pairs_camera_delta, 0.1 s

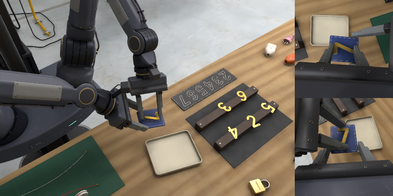R -20 62 811, 68 34 65, 21 76 -62, 69. L 10 48 810, 10 94 33, -98 16 -15, 49. Camera 784, 1 -64 -77

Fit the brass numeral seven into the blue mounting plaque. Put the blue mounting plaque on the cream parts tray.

R: position x=+0 y=+0 z=+0 rotation rx=+0.0 ry=+0.0 rz=+0.0 grip=-10 | L: position x=-1 y=+1 z=+2 rotation rx=-0.4 ry=+0.3 rz=-0.3 grip=-9
